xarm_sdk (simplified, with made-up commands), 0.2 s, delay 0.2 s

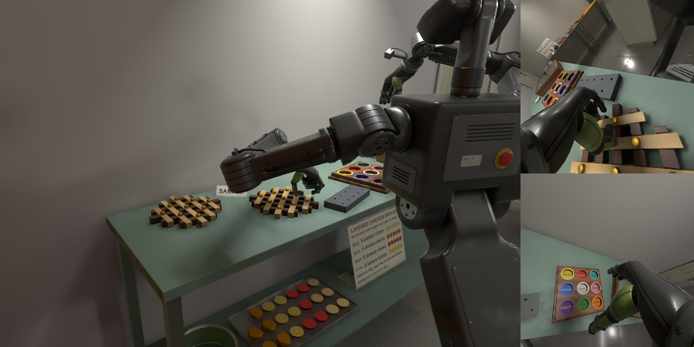R 464 -103 328, 1 0 -100, 100 0 1, 96, tips 15 -12 123, 21 106 124, 4 106 125, -13 107 122, -28 104 102. L 358 245 39, 1 -3 -100, 11 99 -3, 14, tips 18 -27 106, 18 -67 107, 7 -43 73, -10 -40 65, -21 -38 58. Base. Camera -663 638 484, 92 -21 -32, -22 -98 0
right.set_servo_cartesian([463.6, -103.0, 328.2, 179.7, 0.1, 90.0])
right.set_gripper_position(850)
right.move_thumb(15.0, -12.0, 123.1)
right.move_index(21.1, 105.6, 124.2)
right.move_middle(4.0, 106.3, 125.3)
right.move_ring(-12.5, 106.7, 121.6)
right.move_little(-28.1, 104.4, 102.2)
left.set_servo_cartesian([358.0, 245.3, 39.1, -178.2, 0.8, 173.5])
left.set_gripper_position(120)
left.move_thumb(17.5, -26.7, 106.1)
left.move_index(17.5, -67.4, 107.2)
left.move_middle(6.6, -43.1, 73.3)
left.move_ring(-9.9, -40.0, 65.0)
left.move_little(-21.1, -38.2, 57.6)
base.move(0.0, 0.0, 0.0)

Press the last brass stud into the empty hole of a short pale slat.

right.set_servo_cartesian([463.4, -102.9, 328.0, 179.7, 0.1, 90.0])
right.move_thumb(14.9, -12.0, 123.1)
left.set_servo_cartesian([355.1, 245.5, 39.1, -180.1, 0.1, 173.6])
left.set_gripper_position(121)
left.move_thumb(17.0, -26.5, 105.6)
left.move_index(17.5, -67.2, 107.1)
left.move_middle(6.6, -43.2, 73.6)
left.move_ring(-10.0, -40.1, 65.6)
left.move_little(-21.3, -38.4, 59.0)
